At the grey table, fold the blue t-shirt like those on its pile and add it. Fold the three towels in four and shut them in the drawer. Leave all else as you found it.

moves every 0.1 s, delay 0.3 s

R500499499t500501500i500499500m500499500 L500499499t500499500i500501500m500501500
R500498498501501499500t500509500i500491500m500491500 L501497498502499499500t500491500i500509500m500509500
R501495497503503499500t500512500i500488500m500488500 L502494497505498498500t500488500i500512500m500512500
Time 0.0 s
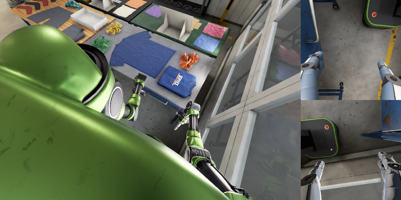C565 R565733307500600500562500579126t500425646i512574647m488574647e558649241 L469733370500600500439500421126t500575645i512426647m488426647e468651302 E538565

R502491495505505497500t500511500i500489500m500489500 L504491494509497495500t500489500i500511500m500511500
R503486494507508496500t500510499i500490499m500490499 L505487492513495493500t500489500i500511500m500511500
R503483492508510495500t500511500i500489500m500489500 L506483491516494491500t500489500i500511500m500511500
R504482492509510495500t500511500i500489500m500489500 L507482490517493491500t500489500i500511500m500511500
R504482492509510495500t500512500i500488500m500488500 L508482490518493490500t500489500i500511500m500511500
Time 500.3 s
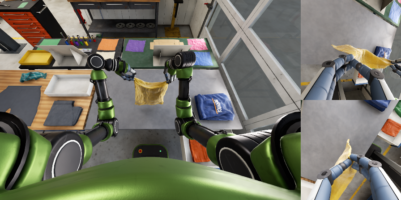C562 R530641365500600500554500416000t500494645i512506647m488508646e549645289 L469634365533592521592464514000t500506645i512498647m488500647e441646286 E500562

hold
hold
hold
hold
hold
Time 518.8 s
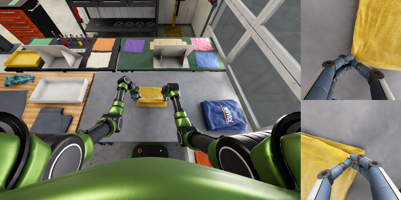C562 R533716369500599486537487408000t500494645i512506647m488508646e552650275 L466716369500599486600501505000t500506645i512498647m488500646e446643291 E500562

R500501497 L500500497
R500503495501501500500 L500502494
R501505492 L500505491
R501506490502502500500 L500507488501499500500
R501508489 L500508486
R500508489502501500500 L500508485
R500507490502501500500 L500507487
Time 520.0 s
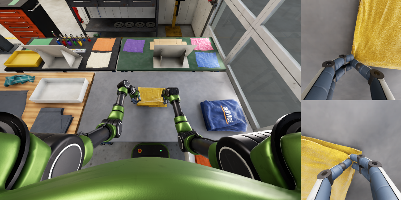C562 R534720364500599489534490407000t500494645i512506647m488508646e552652269 L466720363500599486600501506000t500506645i512498647m488500646e446647284 E500562

R500505499503500500500 L499504499503500500500
R500509499505500500500 L499509499506500500500
R500514498507500499500 L499514500508500500500
R500513499507500499500 L499514500508501500500
R500510498506500500500 L499510500
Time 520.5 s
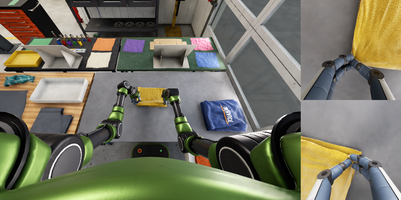C562 R534722364500600492534492406000t500494645i512506647m488508646e553652267 L466722363500599489600501506000t500506645i512498647m488500646e446647283 E500562

R500505499 L500505500503500500500
hold
L500500499
hold
hold
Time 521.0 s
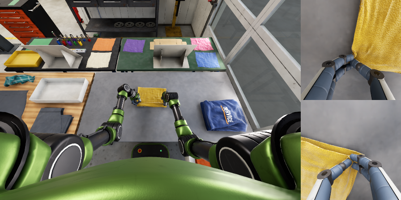C562 R534725364500600499534499406000t500494645i512506647m488508646e553653264 L466725363500600496600500506000t500506645i512498647m488500647e446648281 E500562

hold
hold
L501501499
hold
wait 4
R500500499
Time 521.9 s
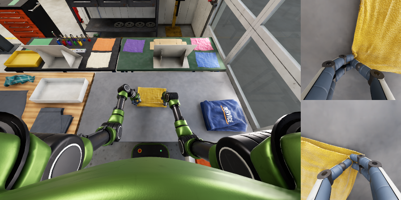C562 R534725364500600499534499406000t500494645i512506647m488508646e553653264 L466726363500600496600500506000t500506645i512498647m488500647e446648280 E500562

R500501499
hold
L500501499
hold
hold
L500500499
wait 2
R501500499t500521488i500482490m500484492 L499500499t500479487i500517490m500516490
R501500497t500507495i500495495m500496497 L498500499t500491494i500505496m500503496
R502500496t500490500i500511499m500509500 L496500499t500506499i500490499m500488499
R502500495t500483501i500516500m500514501 L496500498t500512500i500487500m500484500
R502499495t500481501i500517500m500515501 L495500498t500514501i500484501m500483501
R501499495t500484501i500511500m500510501 L496499499i500489501m500488501
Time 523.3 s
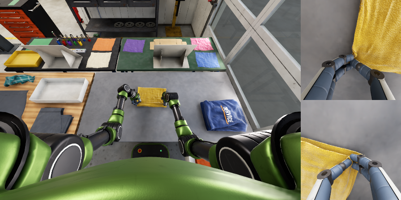C562 R534726364500600499534499406000t500493644i512507647m488509646e553653264 L466726363500600496600500506000t500506644i512498646m488499646e446648280 E500562

R501499495t500489500i500504500m500504500 L496499499t500504501i500495501m500495501
R501500496 Lt500500501m500500501
R501500496t500497500i500499500m500499500
R502500496t500500501i500499500 L500500499i500501500
R501501496t500502501 L500501499
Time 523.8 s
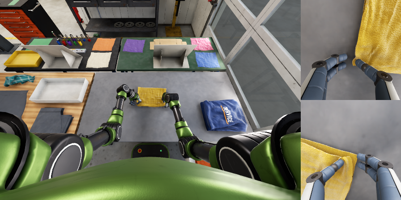C562 R535726362500600499534499406034t500472645i512523646m488523647e553653262 L464726363500600496600500506021t500519645i512482647m488481647e445648280 E500562

R501501497t500503500
Rt500504500 L500501499
Rt500505500
Lt500499500
Rt500504500
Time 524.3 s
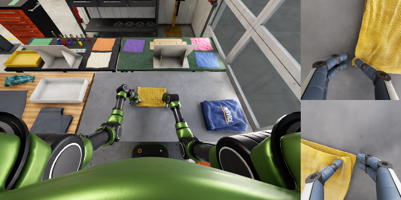C562 R535726361500600499534499406033t500472646i512522646m488522647e553653261 L464726363500600496600500506019t500519646i512483647m488483647e445648280 E500562

hold
hold
R500496499t500502500 L500496499
R500492499 L500492499
R500486499 L500486499
R500481499t500499500 L501481499
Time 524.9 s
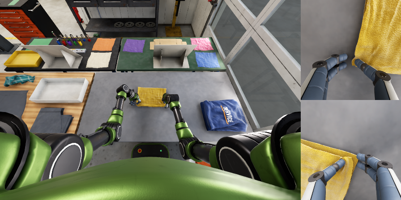C562 R535726361500600499534499406028t500477646i512522646m488522647e553653261 L464726363500600496600500506018t500518646i512483647m488483647e445648280 E500562

R500478499 L501478499
R500478500 L501477499
R500478500 L500477499
R500478500 L500478500
R500481499 L500481499
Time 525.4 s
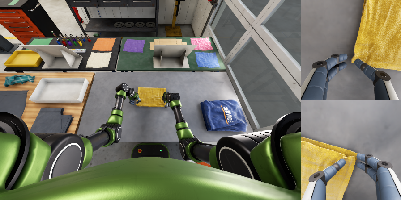C562 R535720361500600499534499406027t500478646i512522646m488522647e554653260 L464720363500600497600500506018t500518646i512483647m488483647e445649278 E500562

R500485499 L500485499
R500490499
L500496499
hold
hold
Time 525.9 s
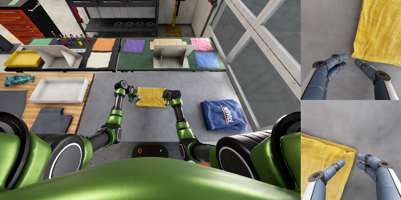C562 R535712361500600499534499406028t500477646i512522646m488522647e554653259 L464712363500600497600500506018t500518646i512483647m488483647e445649277 E500562

hold
R498497498500496500500t500492500i500508500m500508500 L503496502t500508500i500493500m500493500
R495494496500492500500 L506492505t500510500i500491500m500491500
R491490493500486501500t500493500 L510487510501501500500
R488488491501482501500 L513484513t500504500
